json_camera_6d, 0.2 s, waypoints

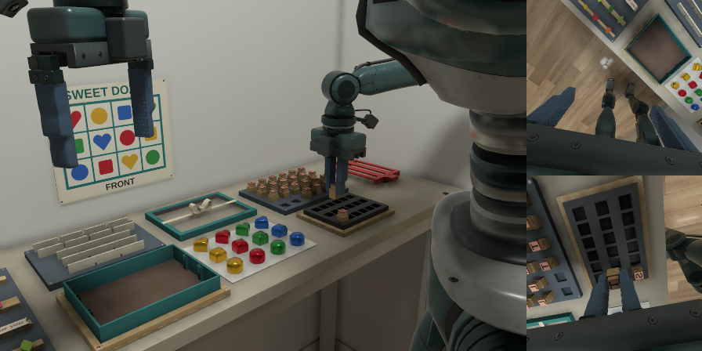R 153 24 936, 1 95 32, 66 24 -72, 17. L -155 -37 442, 1 95 32, 34 -30 89, 110. Base. Camera 398, -1 -95 -32
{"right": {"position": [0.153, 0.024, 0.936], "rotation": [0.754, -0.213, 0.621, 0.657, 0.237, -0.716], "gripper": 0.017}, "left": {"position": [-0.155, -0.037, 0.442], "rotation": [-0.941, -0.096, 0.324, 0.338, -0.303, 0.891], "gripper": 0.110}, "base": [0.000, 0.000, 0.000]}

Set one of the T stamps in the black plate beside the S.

{"right": {"position": [0.177, 0.034, 0.914], "rotation": [0.754, -0.215, 0.621, 0.657, 0.232, -0.718], "gripper": 0.000}, "left": {"position": [-0.155, -0.037, 0.442], "rotation": [-0.941, -0.097, 0.324, 0.338, -0.303, 0.891], "gripper": 0.110}, "base": [0.000, 0.000, 0.000]}
